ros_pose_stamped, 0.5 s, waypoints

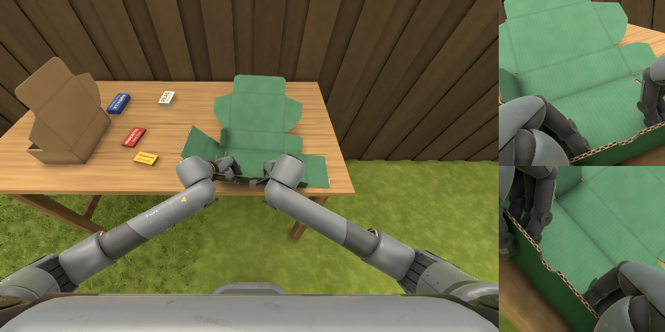R 484 -75 34, -9 -4 -100, 99 12 -9, 22, tips 17 29 123, 26 69 125, 6 65 124, -14 65 121. L 499 43 42, -8 -42 -91, -99 9 4, 0, tips 17 -41 121, 24 -54 123, 6 -58 123, -14 -60 121. Base. Head 0 54. Camera 123 0 643, 58 0 -81, 0 -100 0
right_pose: {position: {x: 0.4838, y: -0.0748, z: 0.0343}, orientation: {x: -0.662, y: -0.748, z: 0.046, w: 0.020}}
right_gripper: {position: 0.0219}
right_thumb: {thumb_x: 0.0169, thumb_y: 0.0288, thumb_z: 0.1233}
right_index: {index_x: 0.0255, index_y: 0.0690, index_z: 0.1247}
right_middle: {middle_x: 0.0056, middle_y: 0.0654, middle_z: 0.1245}
right_ring: {ring_x: -0.0142, ring_y: 0.0651, ring_z: 0.1208}
left_pose: {position: {x: 0.4991, y: 0.0427, z: 0.0417}, orientation: {x: 0.660, y: -0.719, z: 0.132, w: 0.173}}
left_gripper: {position: 0.0000}
left_thumb: {thumb_x: 0.0167, thumb_y: -0.0407, thumb_z: 0.1214}
left_index: {index_x: 0.0242, index_y: -0.0543, index_z: 0.1228}
left_middle: {middle_x: 0.0056, middle_y: -0.0580, middle_z: 0.1235}
left_ring: {ring_x: -0.0137, ring_y: -0.0596, ring_z: 0.1212}
base: {forward: 0.0000, left: 0.0000, turn_left: 0.000}
head: {pan: 0.002, tilt: 0.947}

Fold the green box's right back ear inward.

right_pose: {position: {x: 0.4756, y: -0.0948, z: 0.0945}, orientation: {x: -0.642, y: -0.766, z: 0.041, w: 0.021}}
right_gripper: {position: 0.0404}
right_thumb: {thumb_x: 0.0169, thumb_y: 0.0166, thumb_z: 0.1232}
right_index: {index_x: 0.0258, index_y: 0.0768, index_z: 0.1245}
right_middle: {middle_x: 0.0056, middle_y: 0.0765, middle_z: 0.1245}
right_ring: {ring_x: -0.0156, ring_y: 0.0775, ring_z: 0.1207}
left_pose: {position: {x: 0.4973, y: 0.0428, z: 0.0403}, orientation: {x: 0.663, y: -0.716, z: 0.132, w: 0.173}}
left_thumb: {thumb_x: 0.0210, thumb_y: -0.0668, thumb_z: 0.1082}
left_index: {index_x: 0.0233, index_y: -0.0421, index_z: 0.1174}
left_middle: {middle_x: 0.0056, middle_y: -0.0517, middle_z: 0.1209}
left_ring: {ring_x: -0.0137, ring_y: -0.0542, ring_z: 0.1192}
base: {forward: 0.0000, left: 0.0000, turn_left: -0.001}
head: {pan: -0.001, tilt: 0.946}
